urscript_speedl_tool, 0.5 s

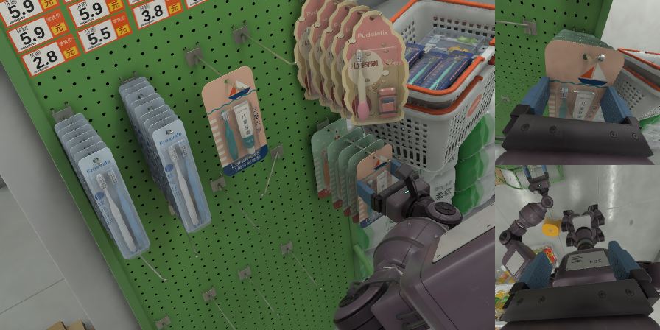R 400 365 847, 0 100 0, 86 0 52, 94. L 123 882 934, -54 -1 84, 84 0 54, 84. Camera 1721, -12 64 76, 98 18 0

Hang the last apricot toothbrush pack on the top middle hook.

speedl(in_tool([0.000, 0.000, 0.000, 0.00, 0.00, 0.00]), a=5) # right
rq_move(0) # right
speedl(in_tool([0.000, 0.000, -0.001, 0.00, 0.00, 0.00]), a=5) # left
rq_move(91) # left
